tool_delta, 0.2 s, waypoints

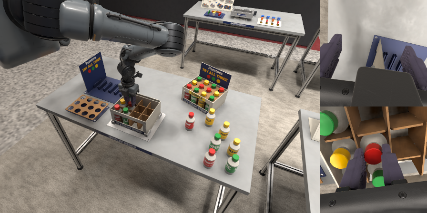R -155 700 777, 0 100 0, 91 0 -42, 27. L -409 541 1312, 4 100 5, 93 -2 -36, 94. Base. Camera 826, 1 68 73, 100 -1 0

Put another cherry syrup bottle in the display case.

R500500501500500500473 L500500500 B500500500
